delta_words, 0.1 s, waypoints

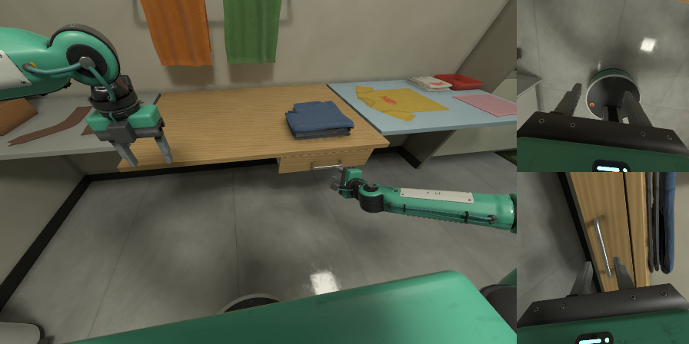R 330 529 507, -13 40 91, -1 -92 40, 36. L -255 273 306, 0 100 -1, 99 0 15, 70. Base. Head -9 46. Camera 1252, 0 72 70, 100 0 0

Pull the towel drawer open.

R right 3 down 7 away 1 tipaway 3 ccw 2 tipright 2 L left 14 up 1 near 2 tipaway 0 B500501500 E500503
